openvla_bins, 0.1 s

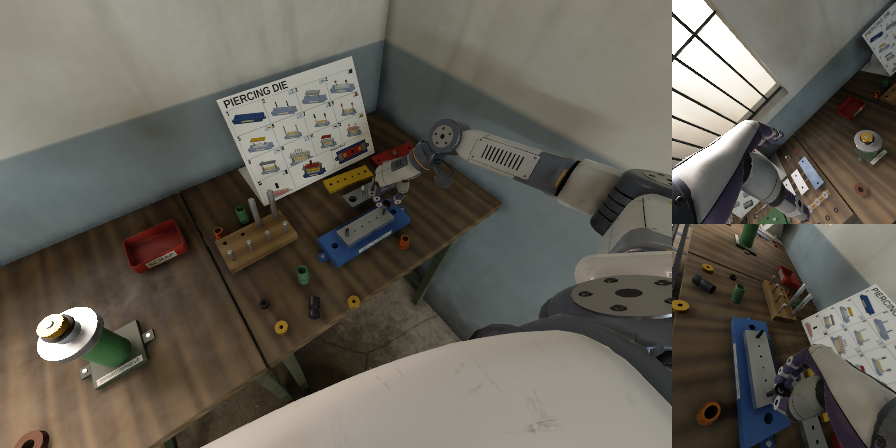R 131 -56 754, 1 60 80, -100 -7 6, 14, tips 15 31 124, 23 59 125, 6 61 125, -10 43 56, -22 41 51. L -595 82 105, 0 60 80, 41 73 -55, 96, tips 15 12 123, 21 -106 124, 4 -106 125, -13 -107 122, -28 -104 102. Base. Head -24 53. Camera 1513, 0 -60 -80

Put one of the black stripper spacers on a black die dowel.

128 129 129 128 128 128 1 128 128 128 128 128 128 128 128 128 128 128 128 128 128 128 128 128 128 128 128 128 255 128 128 128 128 128 128 128 128 128 128 128 128 128 128 128 128 128 128 128 128
